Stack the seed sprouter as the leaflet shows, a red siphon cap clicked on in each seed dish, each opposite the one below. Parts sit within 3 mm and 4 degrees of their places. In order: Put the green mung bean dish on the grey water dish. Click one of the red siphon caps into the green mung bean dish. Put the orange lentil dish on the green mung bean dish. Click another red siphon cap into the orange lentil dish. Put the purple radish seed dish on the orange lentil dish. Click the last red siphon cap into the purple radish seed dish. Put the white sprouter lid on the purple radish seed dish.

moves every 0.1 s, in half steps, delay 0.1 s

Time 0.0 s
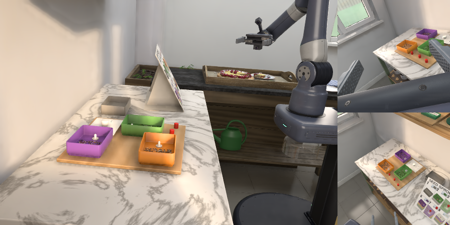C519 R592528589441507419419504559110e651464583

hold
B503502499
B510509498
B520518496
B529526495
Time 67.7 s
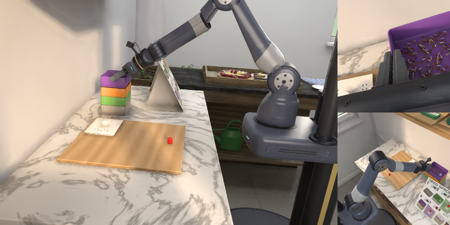C519 R444575566418557504505501600003e553486545

R502510499
hold
hold
hold
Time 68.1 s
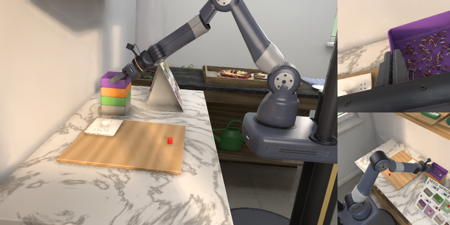C519 R444577566418557504505500600003e552486546

R502500501500498500515
hold
hold
hold
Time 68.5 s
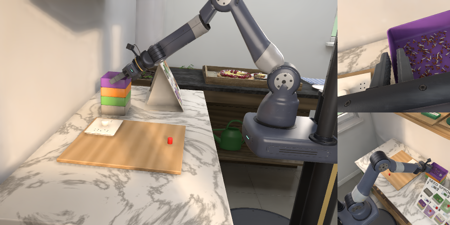C519 R445577566418557503504500600018e552487546

hold
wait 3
R502476499
R502452499499502502500
R510434491500502506500
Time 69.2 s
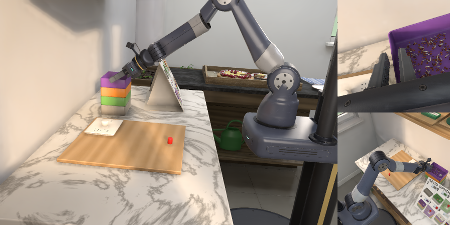C519 R444572566418557504505501600018e555485545

R521434477500502506503
R541458455501506502500
R561490437500510494504
R568510426499512488500
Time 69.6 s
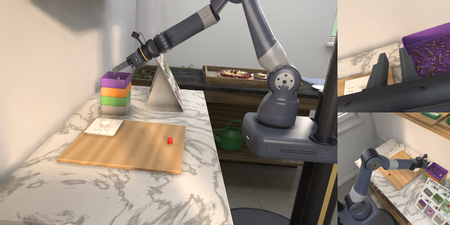C519 R451564559417555506508501600022e562478541

R568518426498512486500
R559520437499510488500
R550518448500506492500
R547518453498506492504
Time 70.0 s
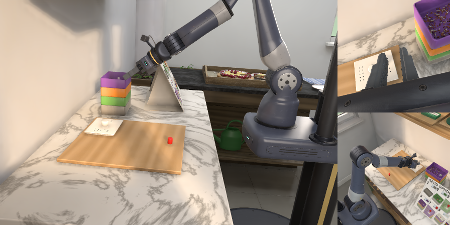C519 R465567543423563513516500599022e571472531

R551522446498508492500
R560528435498510492500
R565536429498510492500
R569542428498510492503
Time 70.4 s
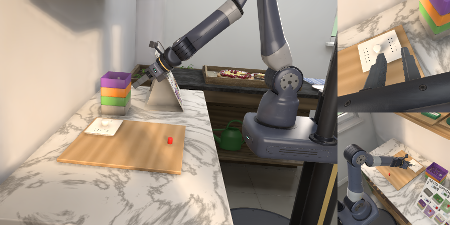C519 R478573530428567517523501597026e575470524

R565544431498510492500
R565546431499510496500
R562548432499510498500
R560550435500510500504
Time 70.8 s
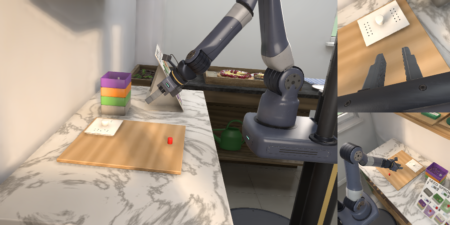C519 R490582516431569521530500595029e575470518

R558552435501510502500
R557550438501508502500
R550542448500506500500
R540534459499506498500
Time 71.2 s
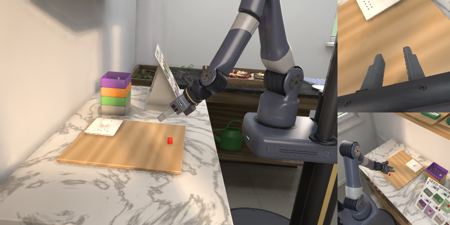C519 R502592503432568526536500593033e572474506

R530526468499506498500
R522518477
R513510488
hold
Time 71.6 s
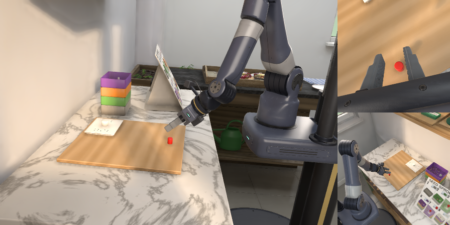C519 R508597496433569528539500592033e570478498

hold
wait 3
R499500502
hold
hold
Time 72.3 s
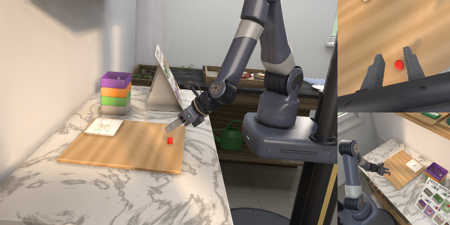C519 R508598496433569528539500592033e570478497

hold
R504516501498502499500
R504534501
R502542501
R501538502
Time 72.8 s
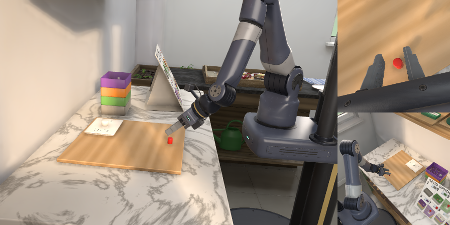C519 R508601496434570528540501592033e568480495

R501530502
R501524504
R501512504
R501504502
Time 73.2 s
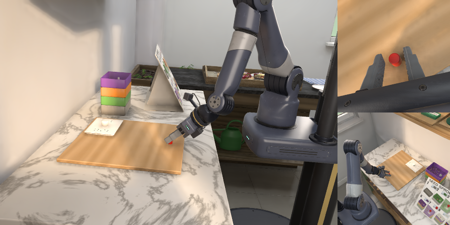C519 R508609496434570528540501592033e562486491

hold
hold
R501498502500500500467
hold
hold
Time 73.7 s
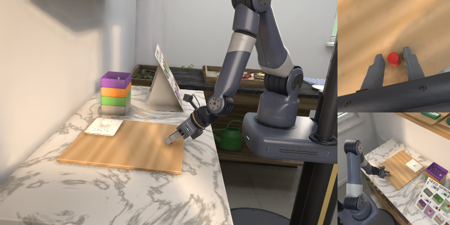C519 R508609496434570528540501592024e562486491

hold
hold
hold
R501494502
R499476502
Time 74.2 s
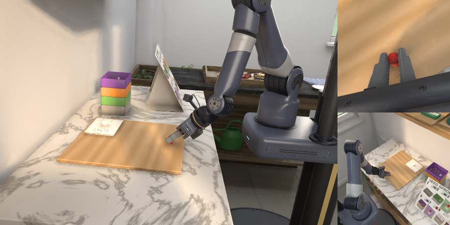C519 R508609496434570528540500592017e562486491

R494454508500502500500
R477442529500506500500
R457440552500510500500
R442442567500512500500
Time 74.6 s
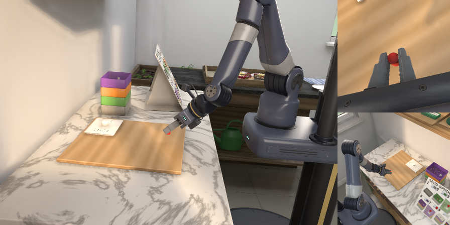C519 R503598502435570531543500590017e567478500

R438446572501514502500
R434446575501514502500
R436446575500514500500
R436446575500514500500
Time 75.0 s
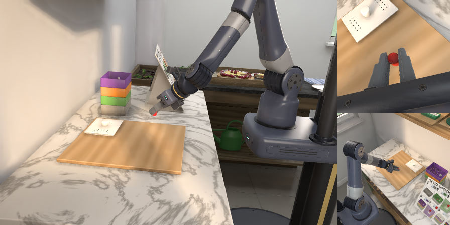C519 R489586518439570537552501585017e568475512

R438448572501514502500
R436448575501514502500
R439450578500514500500
R440454582500514500500
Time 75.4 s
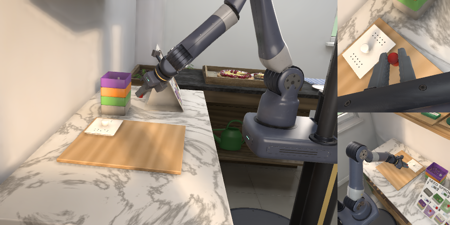C519 R475576534443570543561501579017e567475519

R443460583502516499500
R445466589502518501500
R448470592501518502500
R451476597501518502500
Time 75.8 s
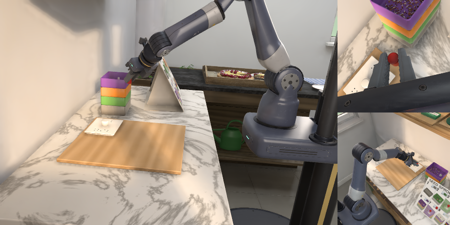C519 R464569550448570550570500572017e562477524

R457484598500520500500
R462494600500520500500
R468502605501520502500
R474508603502522501500
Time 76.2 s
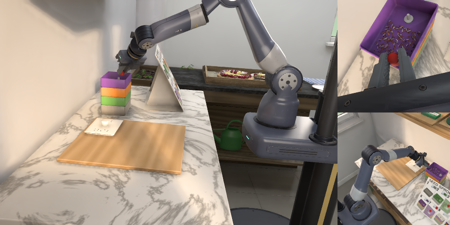C519 R454567571456570556579500561017e554483531

R478510596502520501500
R480510583500516500500
R485508569500514500500
R489506549501512502500
